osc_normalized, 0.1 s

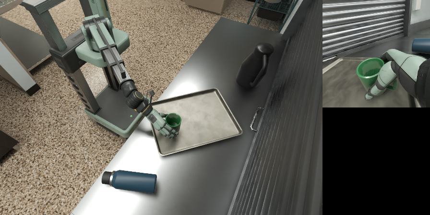R 773 -286 54, 55 47 -69, 73 -67 12, 96, tips 15 -12 123, 21 106 124, 4 107 125, -12 107 122. Camera 973 -710 886, -30 48 -82, 86 52 -1

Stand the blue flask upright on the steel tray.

[-0.055, -0.049, 0.069, 0.000, 0.000, 0.000, -1.00, 0.000, 0.000, 0.000, 0.000, 0.000, 0.000, 0.000, 0.000, 0.000, 0.000, 0.000, 0.000]
